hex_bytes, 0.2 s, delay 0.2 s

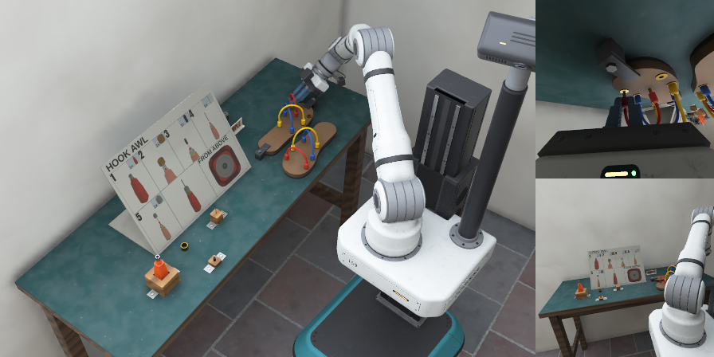R 62 1435 1678, -68 69 -25, 32 -2 -95, 11. Base. Camera 1486, -1 73 68, 100 2 0

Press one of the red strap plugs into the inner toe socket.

80280380380580980CFF6800800800
